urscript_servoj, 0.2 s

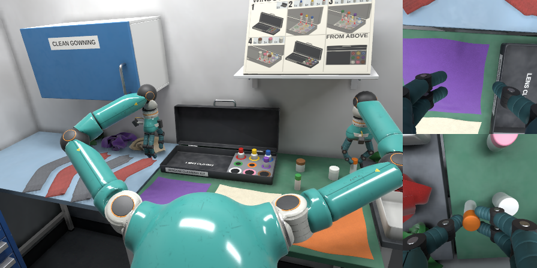R joints 122 102 -69 77 100 -109 -72, 500 -531 99, 1 0 -100, 22 98 0, 14, tips 0 -16 145, 12 14 146, -12 15 146. L joints 153 82 -83 101 -60 107 43, 472 237 168, 0 0 -100, 98 -22 0, 59, tips 0 39 145, 12 -38 147, -12 -37 146. Torso joints 263. Base. Camera -530 -111 698, 90 14 -42, 12 -99 -8
servoj([2.1370, 1.7878, -1.1957, 1.3353, 1.7486, -1.8942, -1.2613]) # right
rq_move(227) # right
set_thumb([0.000, -0.016, 0.145]) # right
set_index([0.012, 0.014, 0.146]) # right
set_middle([-0.012, 0.015, 0.146]) # right
servoj([2.6648, 1.4304, -1.4557, 1.7669, -1.0545, 1.8737, 0.7557]) # left
rq_move(135) # left
set_thumb([0.000, 0.039, 0.145]) # left
set_index([0.012, -0.038, 0.147]) # left
set_middle([-0.012, -0.037, 0.146]) # left
set_torso([0.263])
set_base([0.000, 0.000, 0.0000])

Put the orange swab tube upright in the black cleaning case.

servoj([2.1726, 1.7621, -1.1599, 1.3644, 1.7495, -1.9531, -1.1912]) # right
rq_move(255) # right
set_thumb([0.000, -0.009, 0.143]) # right
set_index([0.012, 0.010, 0.145]) # right
set_middle([-0.012, 0.009, 0.144]) # right
rq_move(134) # left
